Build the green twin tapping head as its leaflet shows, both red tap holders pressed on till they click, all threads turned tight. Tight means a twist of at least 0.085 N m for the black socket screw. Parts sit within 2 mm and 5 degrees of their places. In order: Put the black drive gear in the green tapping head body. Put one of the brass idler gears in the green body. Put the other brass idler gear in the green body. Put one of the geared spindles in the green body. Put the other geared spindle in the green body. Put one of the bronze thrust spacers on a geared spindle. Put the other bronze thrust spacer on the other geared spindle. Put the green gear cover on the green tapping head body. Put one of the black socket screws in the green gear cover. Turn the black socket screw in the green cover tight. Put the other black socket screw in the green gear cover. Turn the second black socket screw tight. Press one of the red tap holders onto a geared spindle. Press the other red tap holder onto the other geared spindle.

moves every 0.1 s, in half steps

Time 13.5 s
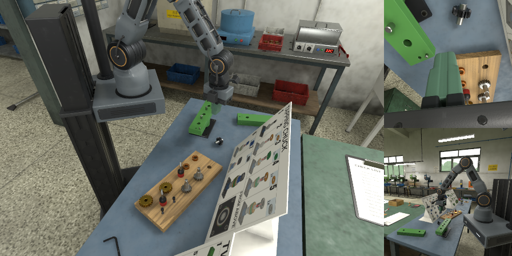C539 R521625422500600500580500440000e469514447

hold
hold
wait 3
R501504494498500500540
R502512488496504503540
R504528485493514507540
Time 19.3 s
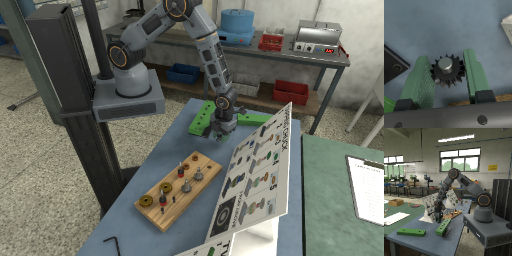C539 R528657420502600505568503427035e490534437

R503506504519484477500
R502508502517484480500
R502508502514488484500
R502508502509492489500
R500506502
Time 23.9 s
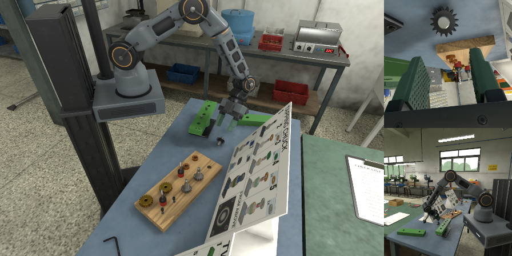C539 R530646423459576449577500436047e500541455

R505496505471500524500
R504498503471500524500
R503500506473500524500
R501500504482500515500
R500500502491500505500
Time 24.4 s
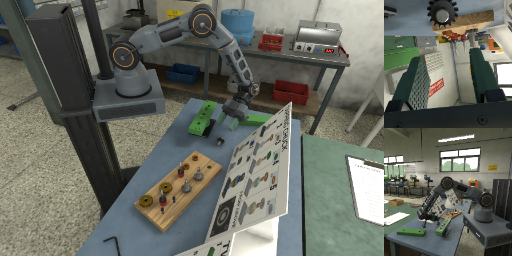C539 R531645425446552434577500436047e506553460

hold
hold
R497516492502498500483
R492534489
R492546489
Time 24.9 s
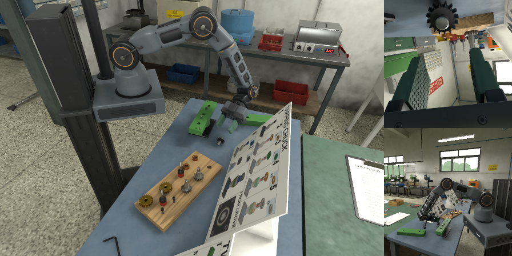C539 R530649423446551433577500437047e507555460

R497548494
R500542498
R500534500
R500518500
hold
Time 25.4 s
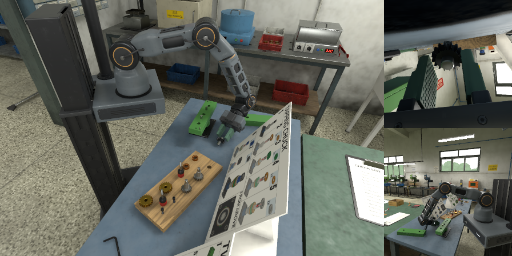C539 R530659422446551433577500437030e510563459

hold
R500500500
R500504500
R498506498
R497506496
R497506494
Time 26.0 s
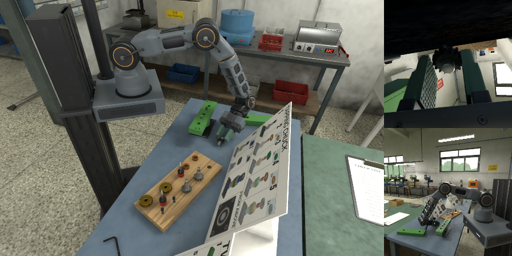C539 R530659422446552434578500437030e510563459

hold
hold
hold
R500500500500500500470
hold
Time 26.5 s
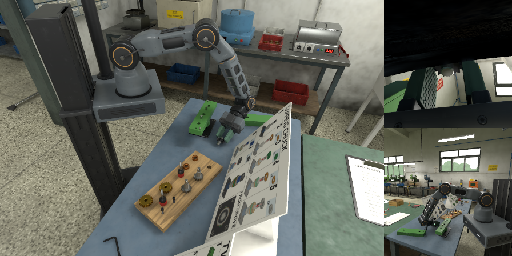C539 R530660422446552434578500437030e510564459

hold
hold
hold
hold
R500496500
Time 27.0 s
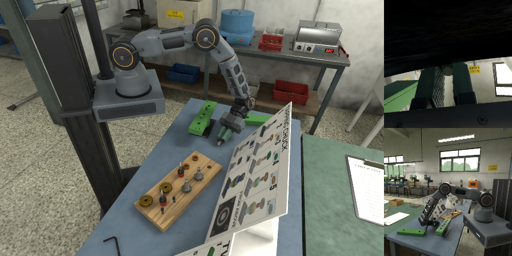C539 R530660422446552434577500437013e510564459

R500488500
R500476500
R498468500
R500458500
R500448500
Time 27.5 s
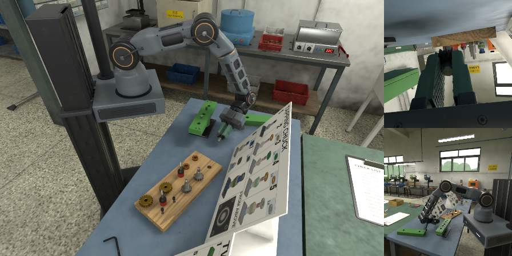C539 R529653422446552434578500437013e508558459

R500454500
hold
hold
R500500500
hold
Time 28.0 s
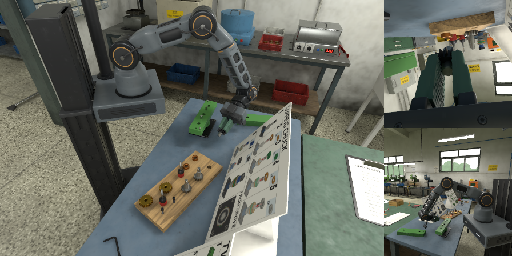C539 R529647422446552434577500437013e507553459

R498488502
R499472504502498498500
R495460509509496493500
R494462513520492485500
R490468517529488478500
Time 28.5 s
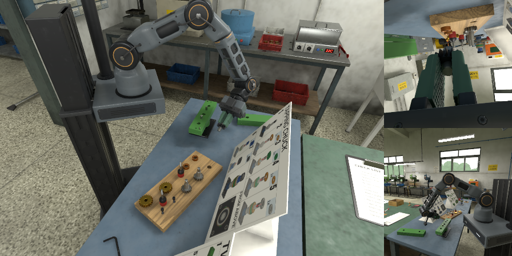C539 R529641423451559436580500440013e502543459

R489470522537484475500
R489468524541484474500
R489466524545484474500
R491466523545482474500
R491466523545482476500
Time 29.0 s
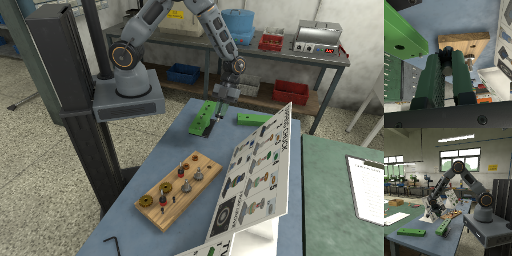C539 R526632430479589459588499453013e484522457

R493468521542484480500
R494468517538486485500
R496470515533488488500
R496472515529490488500
R494480515525492491500
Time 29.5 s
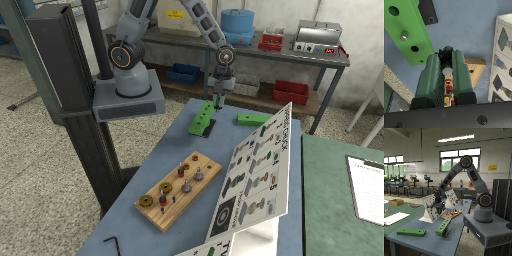C539 R524624435497599489593499464013e470513454

R493490511519492493500
R497496506514494496500
hold
R498500502
hold
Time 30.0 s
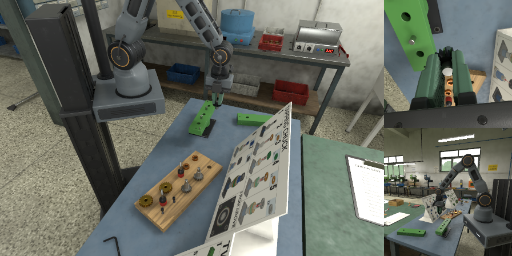C539 R523623436500600499595499468013e467512454

hold
R484504514
R468510530
R455520544
R454532548
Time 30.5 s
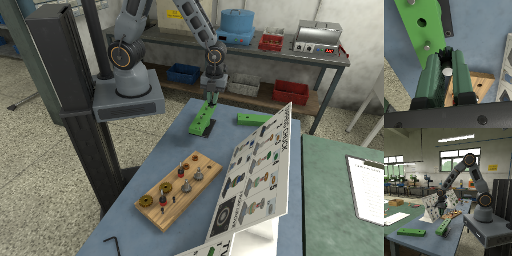C539 R517625442500600499595499468013e465510456

R461542539
R473548526
R486542514
R495532507
R498518502
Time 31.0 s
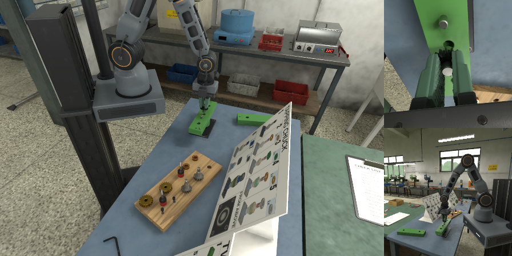C539 R511636449500600499595500468013e470513457

hold
hold
hold
hold
R502502500500498500500
R502504500
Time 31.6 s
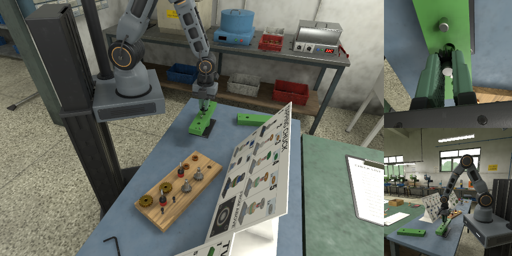C539 R511637449500600499595500468013e471513457

R502508500
R500510500
R500510500
R500510500
R500510500
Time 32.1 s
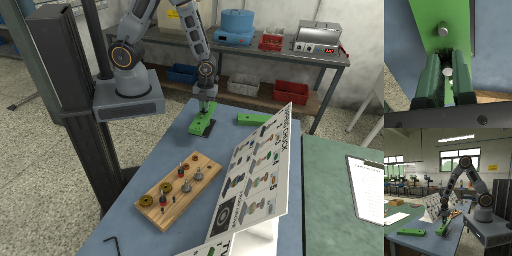C539 R511640449500600499595500469013e473515456

R500510500
R500510500
R500510500
R500510500
R500508500
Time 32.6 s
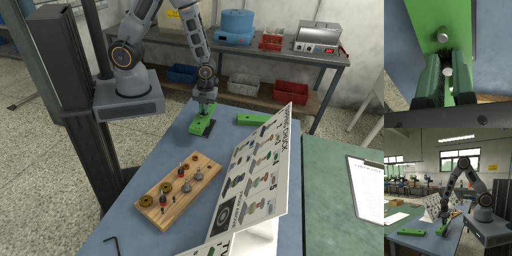C539 R511643449500600499595500469013e476516456

R500500500
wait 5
R500500500500500500511
hold
hold
hold
hold
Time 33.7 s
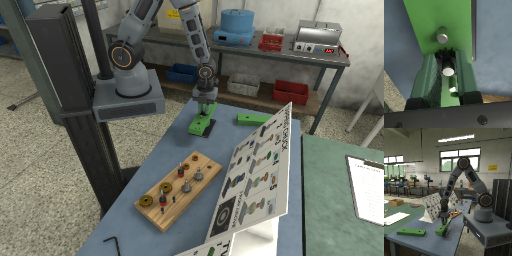C539 R511643449500600499595500469024e476516456

hold
hold
hold
R500488500
R500476500
R500476500
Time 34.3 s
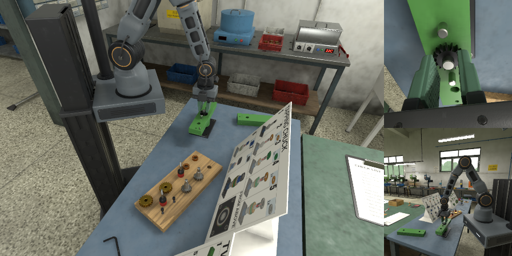C539 R511640449500600499595499469024e474515456

R500478498
R494470489500504502500
R485460476500508500538
R469464452500520500500
R456476425500536500500
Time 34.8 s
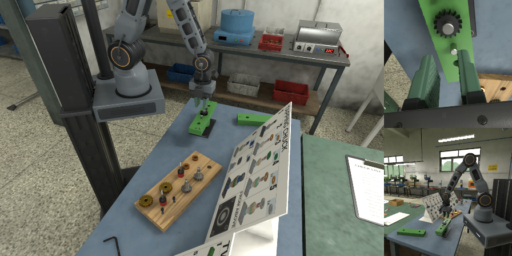C539 R507631441500600499591500458026e464510455

R445488404500550500500
R438494393500558502500
R436496393500562502500
R438498397500564500500
R440500399498564500500
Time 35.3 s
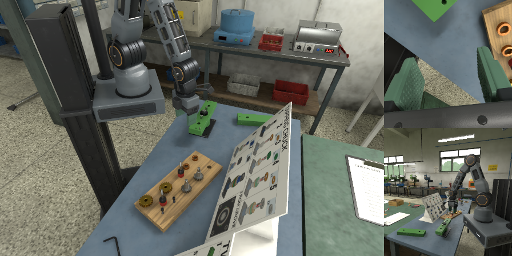C539 R490630414500600501556500417062e456509445

R441502401498564502500
R443504403498564502500
R443508405498564502500
R443512403498564502500
R443512403498564500500
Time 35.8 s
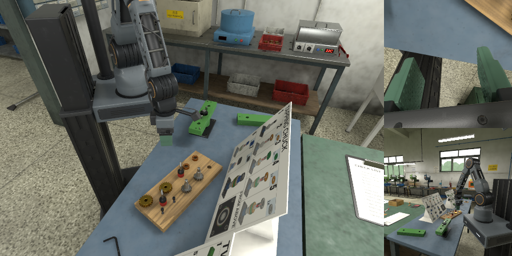C539 R474632389500600501500501400062e452512433

R441510401498562500500
R441508401498560500500
R443504403500556502500
R448502408500552502500
R453506421498542500500
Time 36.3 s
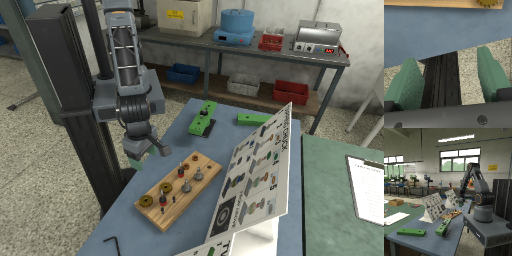C539 R459633364500600501451500413062e446518419

R461514436498534500500
R474524457498526500500
R486532474498518500500
R494522489500510500500
hold
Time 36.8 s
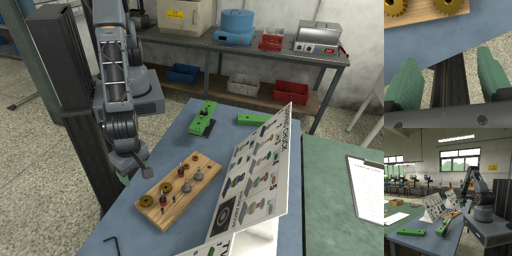C539 R454638355500600500436500423062e444525410

hold
R500500502
R502502498
R512508486
R523518475500498502500
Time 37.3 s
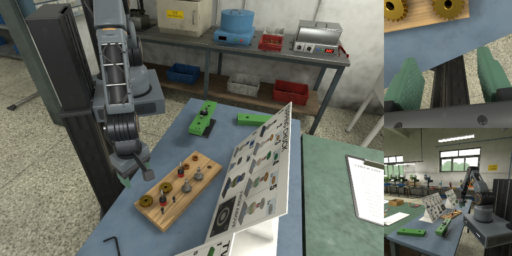C539 R455639354500600500436500423062e444526409

R530534466
R530546464500498500500
R523552473
R514552484498496500500
R507546493
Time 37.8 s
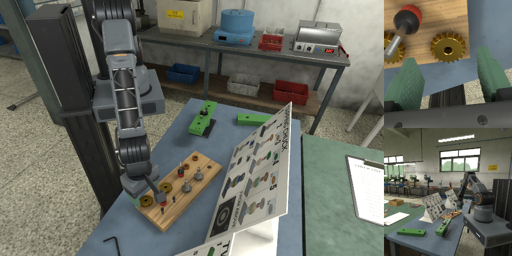C539 R461652347499600500439500421062e449537401

R502536498
R500518498
R500506500
hold
hold
R500508500
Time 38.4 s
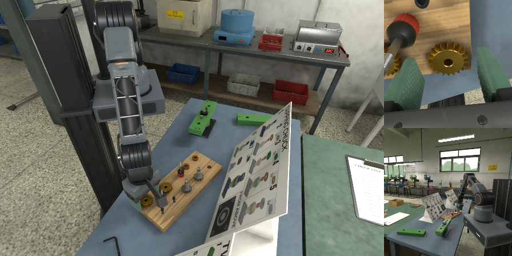C539 R461656346499600500439499421062e450540399

R500516500
R500518500
R500512498500500498500
R500506498
R500502500
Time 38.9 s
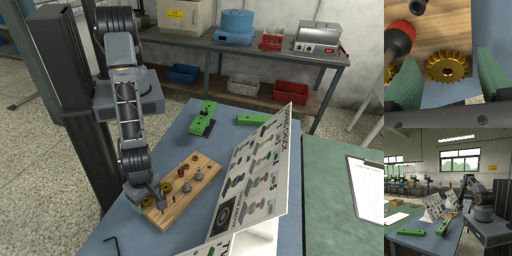C539 R461659346500600500439500421062e450543397

hold
R500500502500500500460
R500500500500500500460
R500500500500500500460
hold
R500500500500500500460
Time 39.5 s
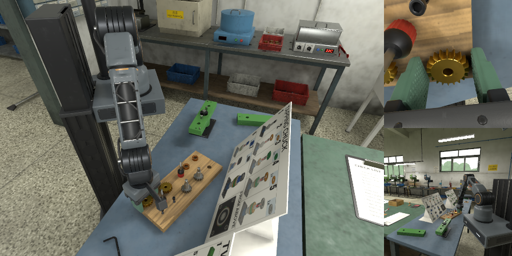C539 R461659346500600500439500421046e450543397

R500500500500500500460
R500500500500500500490
R500500500500500500490
R500498500500500500490
R500488500
R500476500
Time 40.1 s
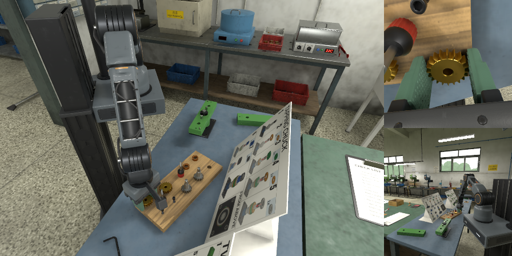C539 R461658346500600500439500421043e450542397

R500462500
R500452500
R500444500
R500440500
R500444500
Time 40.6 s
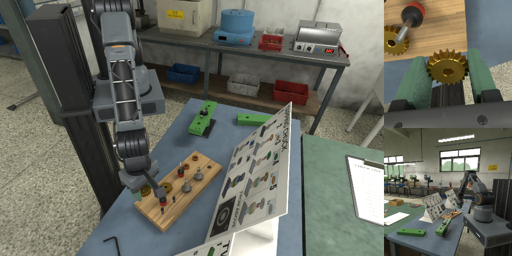C539 R461644346500600500439500421043e448534403

R500454500
R502474500
R502490500
hold
hold
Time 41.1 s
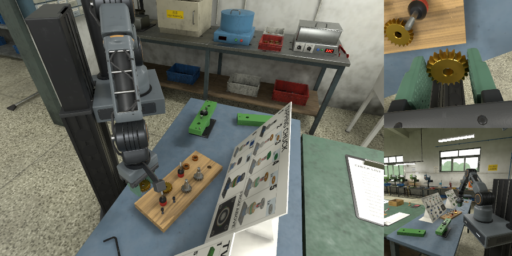C539 R461639346500600500439500421043e448530406

R504480512500498500500
R510464527500492500500
R523468553500480500500
R534484578502466500500
R543494597500454500500
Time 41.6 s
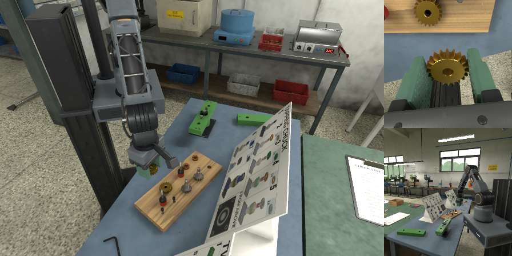C539 R467634359500600500455500411043e449523413

R549496609500446500500
R549492611502440500500
R548490607502438500500
R548490603502438500500
R549492598502438500500
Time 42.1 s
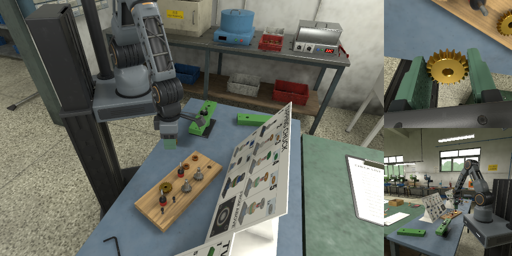C539 R481632388499600500509500400043e454514429

R549496596502438500500
R549500596500438500500
R549500598500438498500
R549500598502440498500
R550498600502440500500
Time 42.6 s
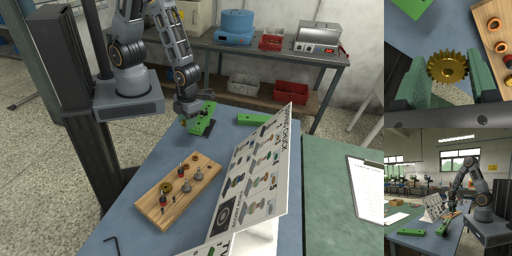C539 R494631414500600500561500421043e458511442

R551496598502442500500
R551496594502446500500
R546498589502452500500
R538512574502460500500
R530528557502468498500
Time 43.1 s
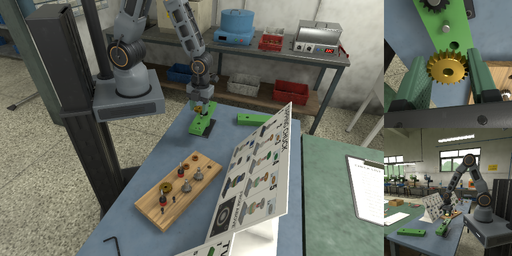C539 R506633436499600500589501455043e463510452

R521538534502476498500
R512536515502482500500
R504522503
R502508500
hold
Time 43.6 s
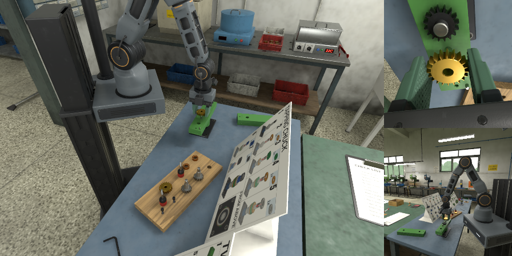C539 R508639440500600501594501465043e471514451

hold
R500500500
R500504500498500500500
R500508500
R500510500
R500510500
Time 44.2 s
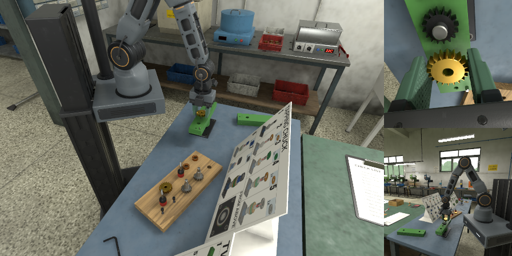C539 R508641440499600500594500465043e472515451

R500510500
R500510500
R500510500
R500498500
hold
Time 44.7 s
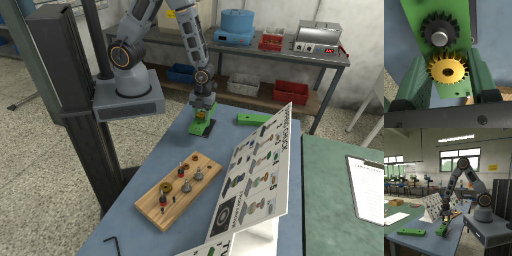C539 R508643440499600500594501465043e474516451

hold
hold
hold
hold
R500488500
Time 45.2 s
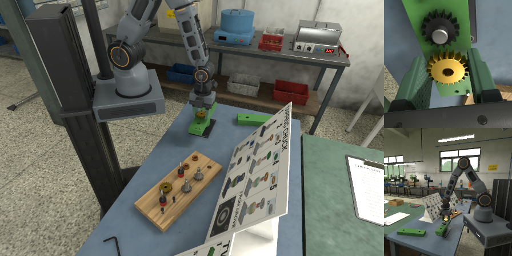C539 R508642440499600500594500465043e474516451

R500480500
R498484500
hold
hold
hold
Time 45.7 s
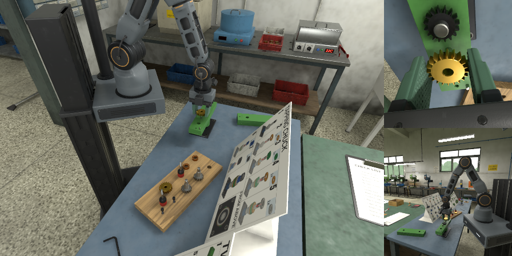C539 R508639440499600500594501465043e471514452

R500502498500500498500
R500506498498500498500
R500508498
R502508500
R502510500
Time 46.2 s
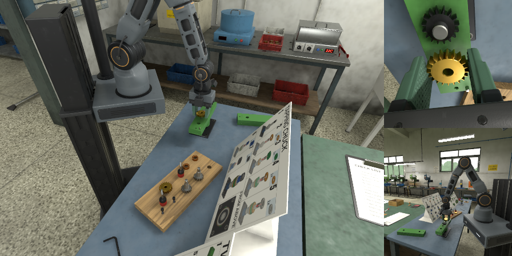C539 R508641439500600499594499465043e472515451

R500510500
R498510500
R500498498
R500496498
hold
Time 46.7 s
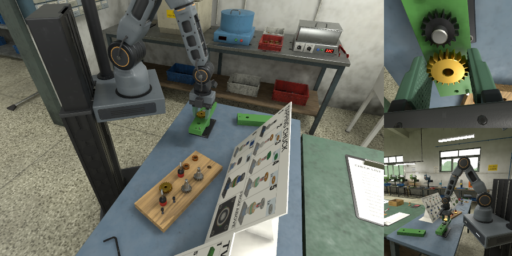C539 R508642440500600499594500465043e473515451

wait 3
R500500500
R500502500
R500504500
R500506500
hold
